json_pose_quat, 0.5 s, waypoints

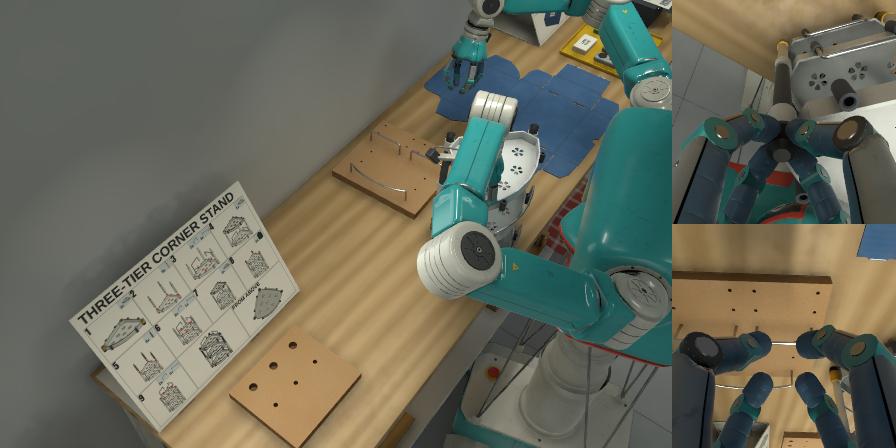R 476 -351 196, 7 30 -95, -56 80 21, 26, tips 0 -20 123, 19 0 123, 0 20 123, -19 0 123. L 333 100 306, 0 0 -100, 87 -50 0, 10, tips 0 11 122, 12 0 122, 0 -13 121, -11 0 122. Camera 243 980 1268, 25 -58 -77, -92 -39 0
{"right": {"position": [0.476, -0.351, 0.196], "rotation": [0.075, -0.284, 0.946, 0.135], "gripper": 0.026, "thumb": [0.000, -0.020, 0.123], "index": [0.019, 0.000, 0.123], "middle": [0.000, 0.020, 0.123], "ring": [-0.019, 0.000, 0.123]}, "left": {"position": [0.333, 0.100, 0.306], "rotation": [0.001, 0.866, 0.500, -0.002], "gripper": 0.010, "thumb": [0.000, 0.011, 0.122], "index": [0.012, 0.000, 0.122], "middle": [0.000, -0.013, 0.121], "ring": [-0.011, 0.000, 0.122]}}

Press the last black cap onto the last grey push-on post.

{"right": {"position": [0.483, -0.316, 0.176], "index": [0.020, 0.000, 0.123], "middle": [0.000, 0.019, 0.124], "ring": [-0.019, 0.000, 0.124]}, "left": {"position": [0.334, 0.100, 0.307], "rotation": [0.001, 0.866, 0.500, -0.001], "gripper": 0.013, "thumb": [0.000, 0.013, 0.122], "index": [0.014, 0.000, 0.123], "middle": [0.000, -0.015, 0.121], "ring": [-0.013, 0.000, 0.123]}}
